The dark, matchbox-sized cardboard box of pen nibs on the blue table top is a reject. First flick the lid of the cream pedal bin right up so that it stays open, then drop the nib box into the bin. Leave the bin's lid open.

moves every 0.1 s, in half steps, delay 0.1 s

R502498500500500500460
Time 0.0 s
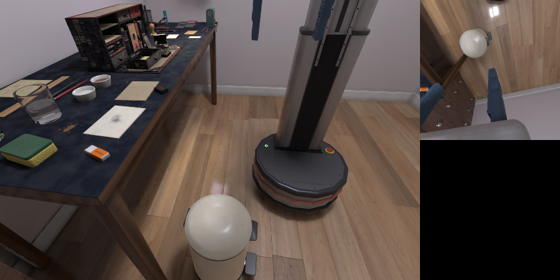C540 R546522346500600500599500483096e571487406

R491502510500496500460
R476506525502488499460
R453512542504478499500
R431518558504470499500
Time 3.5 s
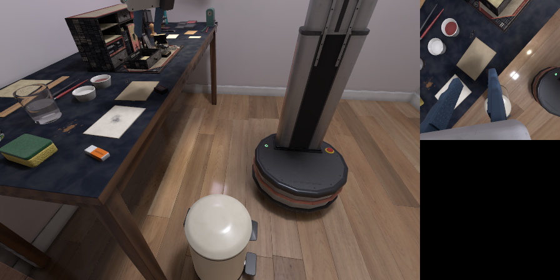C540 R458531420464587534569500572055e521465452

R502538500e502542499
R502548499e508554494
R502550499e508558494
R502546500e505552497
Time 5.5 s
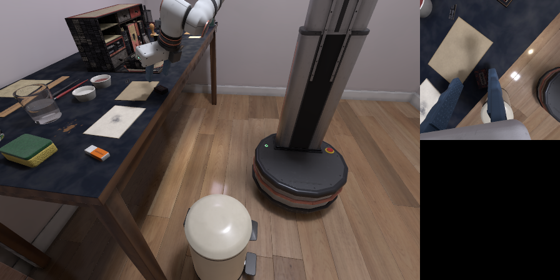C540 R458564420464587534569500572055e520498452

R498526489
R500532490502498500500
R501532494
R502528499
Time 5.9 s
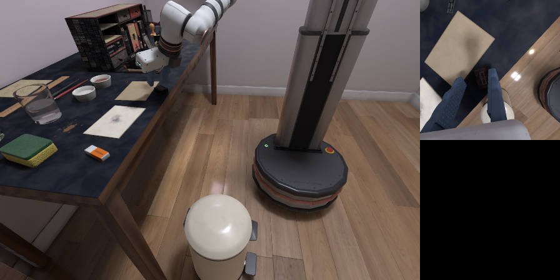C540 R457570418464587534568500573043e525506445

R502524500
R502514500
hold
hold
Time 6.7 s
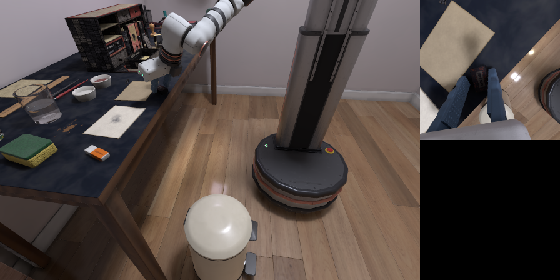C540 R457574418463587534568500573028e527509443

hold
hold
R502498500500500502497
hold
hold
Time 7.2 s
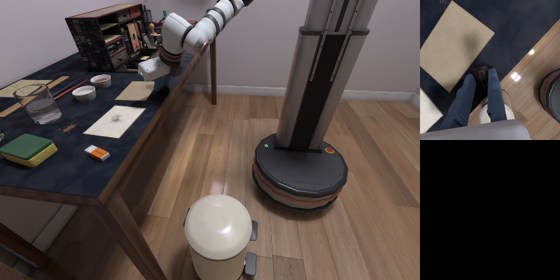C540 R457574418463586534568500573028e527509443

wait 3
R502496500
hold
R502498500
hold
hold
R508472500
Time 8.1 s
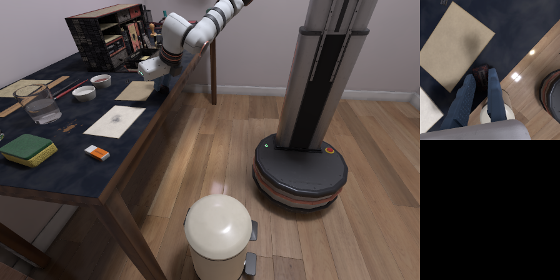C540 R457574418463586534568500573028e527509443

R520450494500498500500
R535454482500490502500
R547470466497480503500
R559490450496472507500
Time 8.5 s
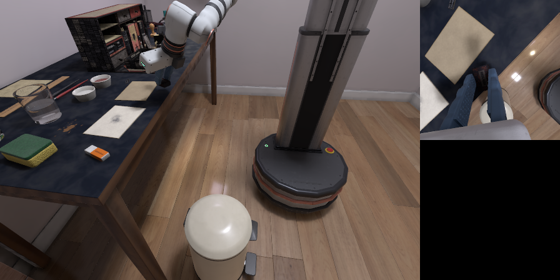C540 R462566415459586531564502577028e523501453

R566506438494466509500
R570512432494464509500
R570514432496464509500
R570514432496462509500
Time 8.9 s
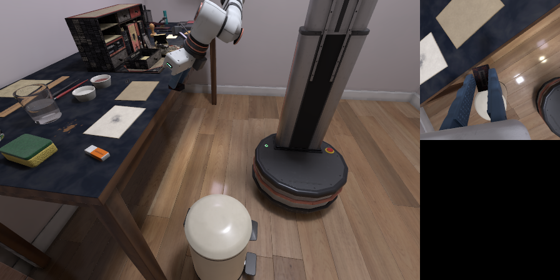C540 R476567402447584516541509591028e531511455

R570514432494462509500
R571518433493464511500
R571522433493464511500
R573524433494462509500
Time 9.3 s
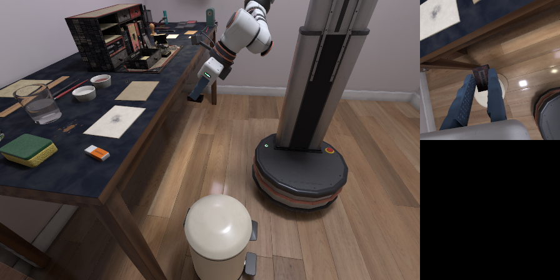C540 R491570387439579497514515598028e549524452

R575528434494462509500
R577532434494462507500
R577536434497460505500
R579540435497460505500
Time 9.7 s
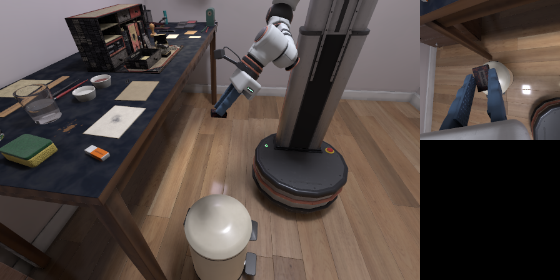C540 R507576372438575476484518597028e566531447

R581544435495460505500
R583548437495460505500
R584548440495460505500
R584548440495462505500
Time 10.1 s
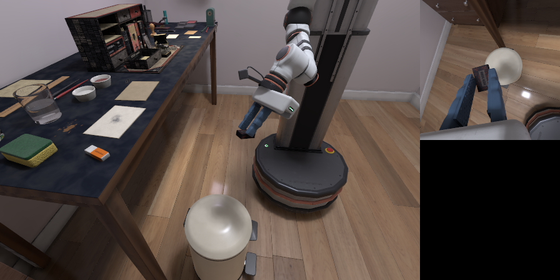C540 R525586358444571457456518588028e578532442

R580548441495464503500
R570542449495466503500
R556534462498472501500
R539524476498482500500
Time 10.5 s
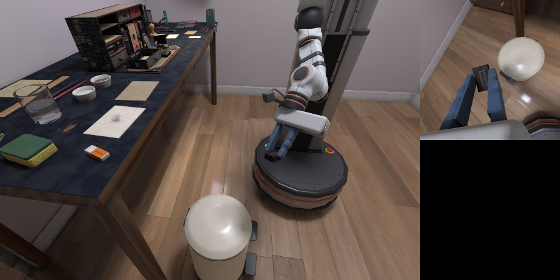C540 R541595346455568442434518573028e582531436

R525516483498490500500
R514510493498494500500
hold
hold
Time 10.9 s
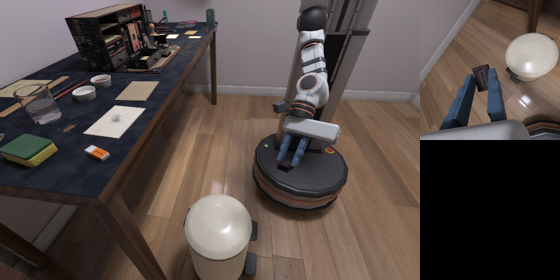C540 R545598343459567438429519568028e582531434

hold
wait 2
R500500500
hold
R500500500
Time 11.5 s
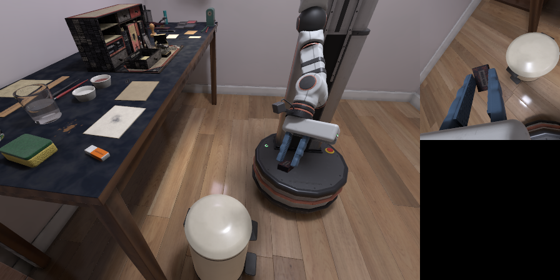C540 R545598343459567438429519568028e582531434

hold
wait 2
R502506500e500506498
R502514500e500514498
R500520500e500522500
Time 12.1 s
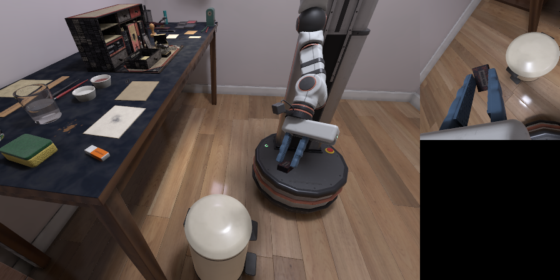C540 R545599343459567438429519568028e582533434

R500526500e500530500
R502534500e502536500
R502540500e500540498
R502546499e499540496
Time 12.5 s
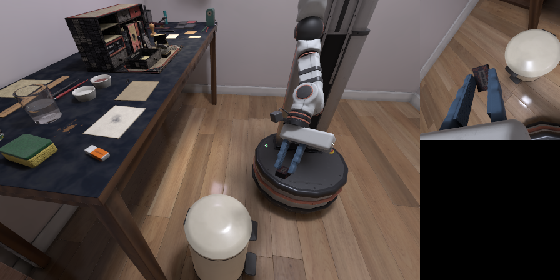C540 R545607343459567438429519568028e582540434

R502552499e496540493
R502548500e497540495
R500540502e500540500
R500538500e502540500
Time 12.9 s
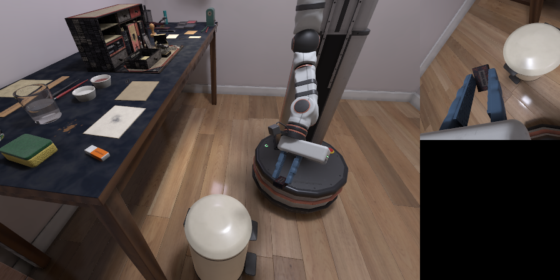C540 R545617343459567438429519568028e581549434

R502540500e502542500
R502540500e502542500
R502540500e500542500
R500542500e500540498
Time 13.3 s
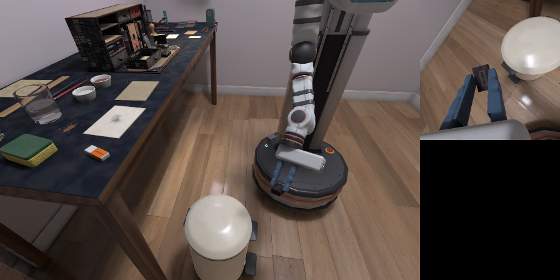C540 R545626343459567438429519568028e581558434

R500540500e500540500
R502538500e502540500
R502540500e500540500
R502540500e500540500
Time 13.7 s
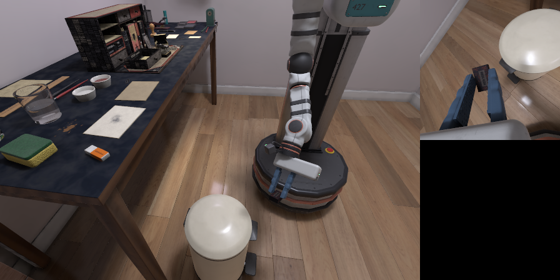C540 R545636343459567438429519568028e581567434

R500538500e500540500
R500538500e502540500
R500542500e500540498
R502542500e500540498
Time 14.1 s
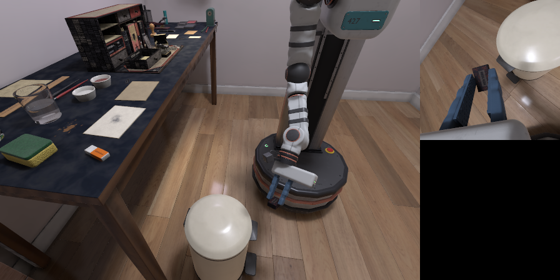C540 R545645343459567438429519568028e581576433

R502538500e502540500
R502538500e502540500
R500540500e500540498
R500540500e500540500
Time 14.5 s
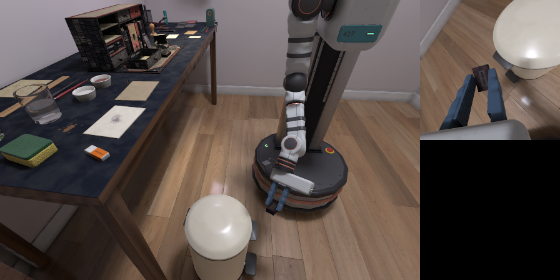C540 R545653343459567438429519568028e581585433

R502536500e502540500
R502538500e502540500
R500540500e500540498
R500542500e500540498
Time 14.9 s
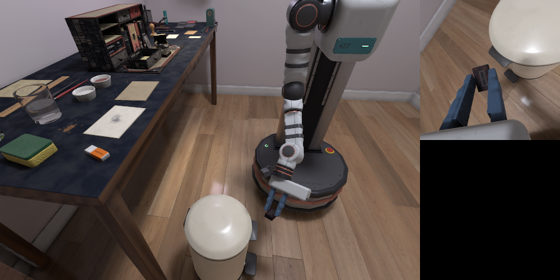C540 R545662343459567438429519568028e581594434

R502540500e500540500
R502538500e502540500
R500538500e500540500
R500540500e500540498
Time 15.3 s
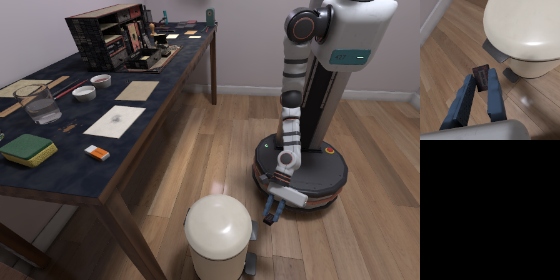C540 R545671343459567438429519568028e581602434

R500538500e502540500
R500540500e502540500
R502540500e502540500
R502538500e502540500
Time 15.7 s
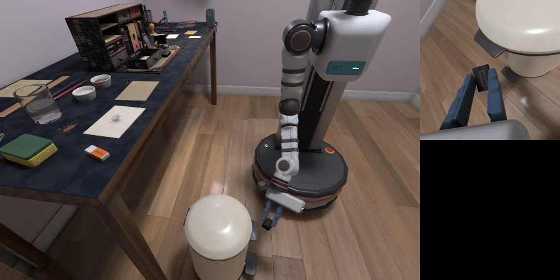C540 R545680343459567438429519568028e581611434

R502534500e503540503
R500526500e507540504
R500520500e505530503
R500512498e502516500
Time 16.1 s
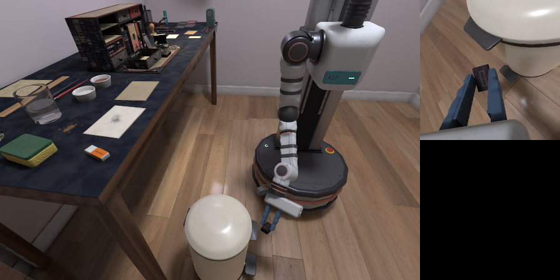C540 R545686343459567438429519568028e582620435

R500506500
hold
R502500500
hold
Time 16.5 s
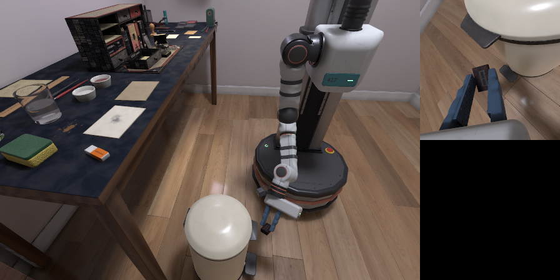C540 R545687343459567438429519568028e582620434

hold
R486500489
R475498478502500500500
R469498474
R471494475
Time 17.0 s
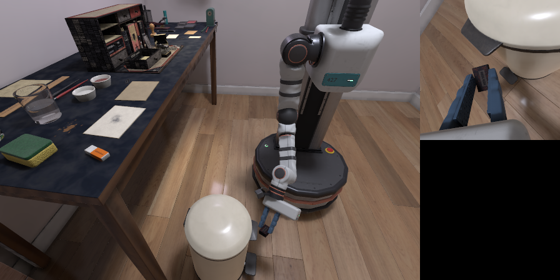C540 R541687340459567439429518568028e579620430

R476480480500500502500
R482462488
R489444495
R488426499501502502500
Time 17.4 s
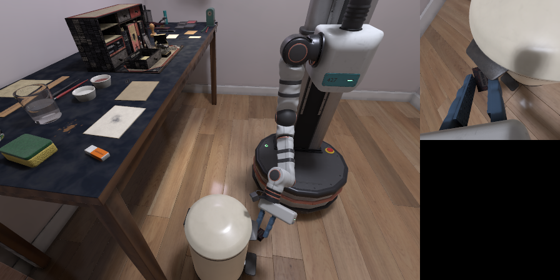C540 R537681336459567439429518568028e579620430

R483412504501502504500
R474402506
R465400508501502504500
R459402509503502505500
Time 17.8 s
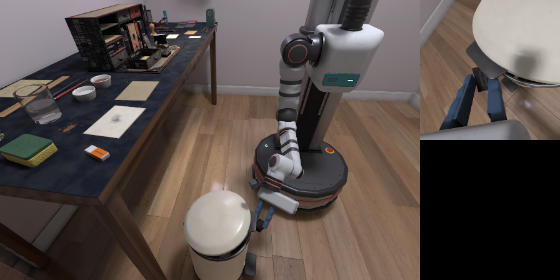C540 R533661338457567439429517568028e579620434

R450406511
R444410511501502504500
R435414515501502504500
R428420518503502505500
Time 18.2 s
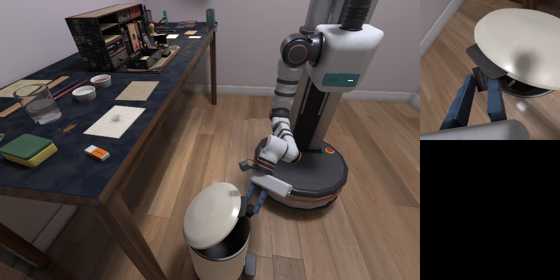C540 R522642340455566440429514569028e567620434

R424426519503502505500
R417434519501502504500
R411446522501502504500
R408462523503502505500
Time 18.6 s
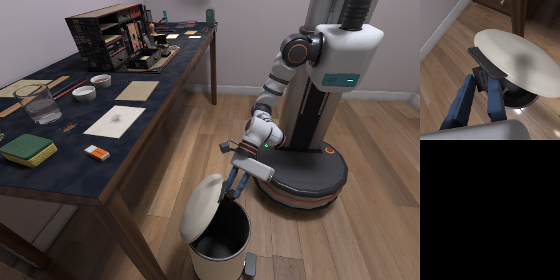C540 R504627344453566441429512570028e543611439

R408484523503502507500
R412504522
R421514520501500504500
R434520517
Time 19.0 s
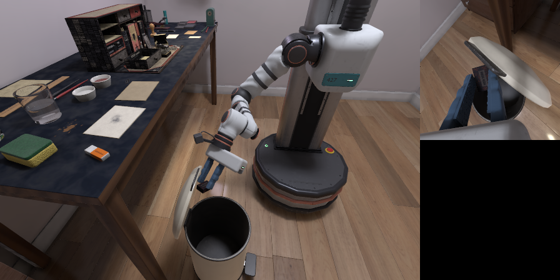C540 R484625349451566443429508570028e527598446

R452520513501502502500
R465514508
R483506504
hold
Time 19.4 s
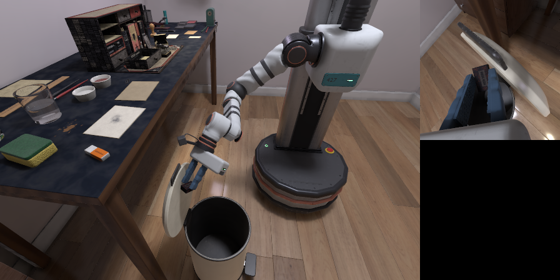C540 R474629352450566444430507571028e526596446

hold
hold
R526500496
R548506489
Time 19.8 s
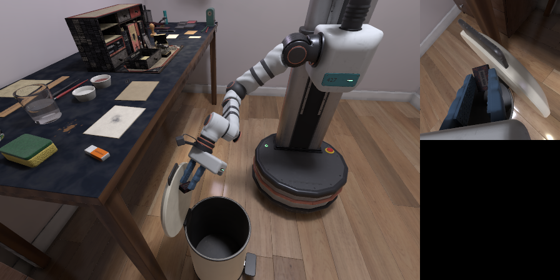C540 R476629351450565444430507571028e527597446

R550532489505502497500
R541564491508506494500
R533588491511508490500
R526600494513508489500
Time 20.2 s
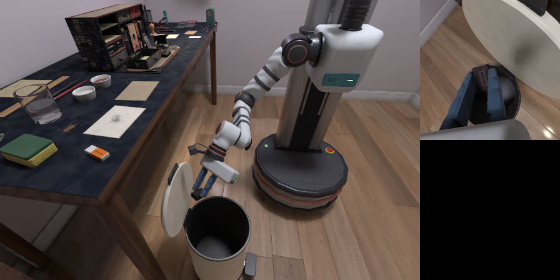C540 R485642349450570449433506574028e539608439

R524604495513508489500
R523602497512508491500
R523602497512508491500
R523602497513508489500
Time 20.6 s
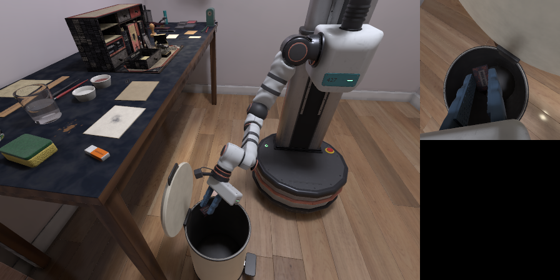C540 R490665348453579460438503579028e550613428

R523594499513508489500
R518584500510508492500
R513564499508506494500
R510546500505504495500
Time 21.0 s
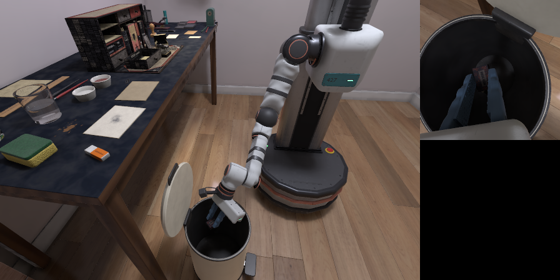C540 R494683347457585470443500582028e554610414

R508530502503504497500
R504518501502502499500
hold
hold
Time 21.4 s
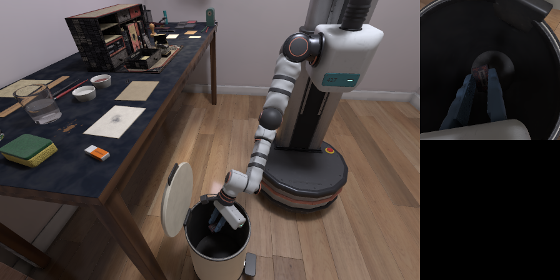C540 R495688347458586472444499583028e555607408

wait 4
R500498502
hold
hold
hold
R502498500500500500531
hold
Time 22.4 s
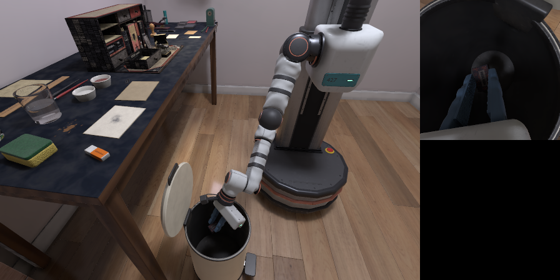C540 R495688348458586472444499583028e555607408

hold
R500498500
hold
hold
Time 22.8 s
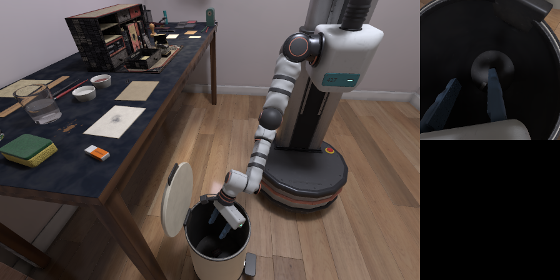C540 R495688348458586472444500583059e555607408

R500486500
R500464500
R504440501500500500537
R512418501
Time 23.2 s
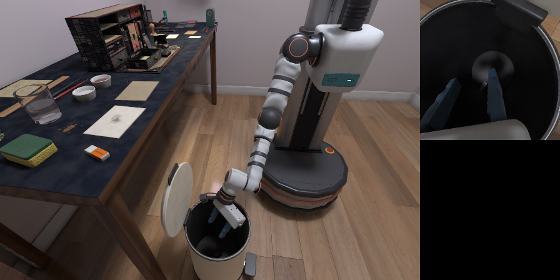C540 R495683347458586472444500583059e555611415

R523408499
R535408498
R542412496
R545416494
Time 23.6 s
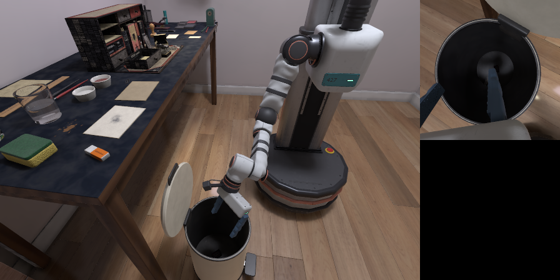C540 R501664347458586471443500583096e555614423

R542424496
R536436496
R525452498
R517468498
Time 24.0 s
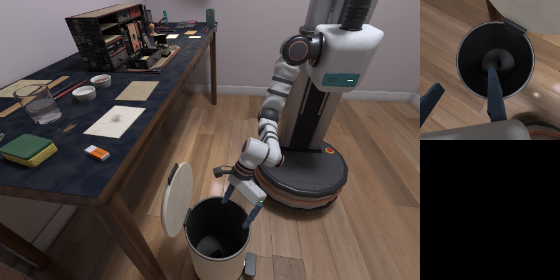C540 R509649346458586472444500583096e558615422

R509480498500502500500
R504492499
hold
hold
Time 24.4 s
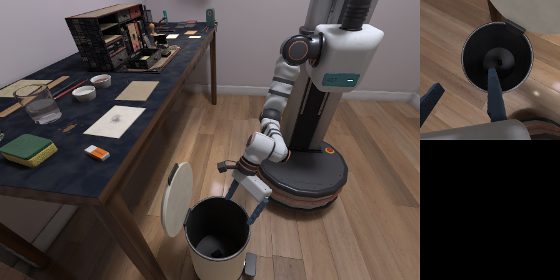C540 R511645346458586472444500583096e559615421

hold
hold
hold
R502500499
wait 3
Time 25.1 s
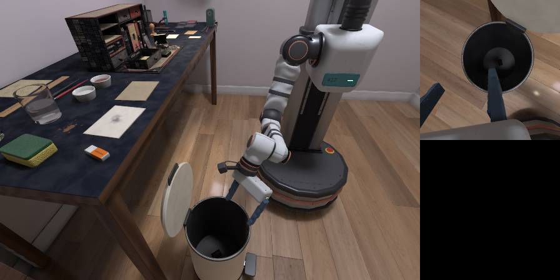C540 R511645346458586472444500583096e559615421

hold
hold
hold
hold
